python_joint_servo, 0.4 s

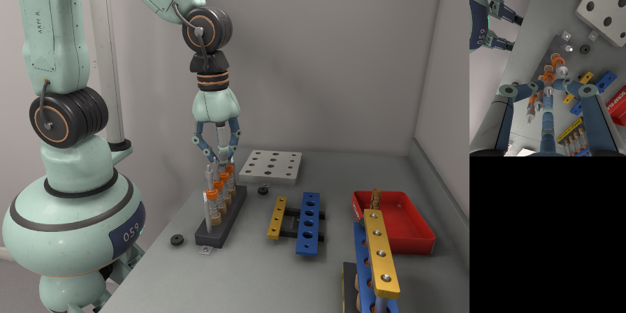R joints -2 -4 129 2 47 2, 310 18 145, -2 3 -100, 100 -2 -2, 17, tips 0 -16 146, 17 9 146, -13 8 146. Torso joints 255. Base. Camera 511 -525 406, -27 87 -41, 96 26 -7
arm.servo_j([-0.033, -0.068, 2.252, 0.036, 0.821, 0.028])
arm.gripper.move(0.017)
arm.move_thumb(0.000, -0.016, 0.146)
arm.move_index(0.017, 0.009, 0.146)
arm.move_middle(-0.013, 0.008, 0.146)
torso.move(0.255)
base.move(0.000, 0.000, 0.000)

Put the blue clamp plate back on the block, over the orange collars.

arm.servo_j([-0.035, -0.076, 2.246, 0.035, 0.834, 0.031])
arm.gripper.move(0.028)
arm.move_thumb(0.000, -0.022, 0.146)
arm.move_index(0.019, 0.011, 0.147)
arm.move_middle(-0.019, 0.011, 0.147)
